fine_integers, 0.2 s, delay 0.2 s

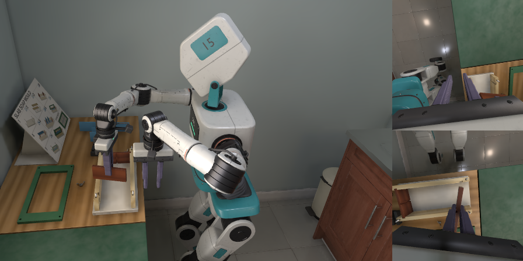R 483 72 170, 0 1 -100, 24 97 1, 12. L 324 228 229, 2 -5 -100, 100 2 2, 34. Base. Camera 372 1125 1004, -18 -84 -52, -98 16 7
48271,7175,17030,-3831,-31138,-181,1157,32435,22809,22887,21669,22073,-277,3360,0,0,0

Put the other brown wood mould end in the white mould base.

46694,9578,14048,-3,-31384,-53,0,32435,22798,22864,21666,22071,-282,3360,-1,-4,-4
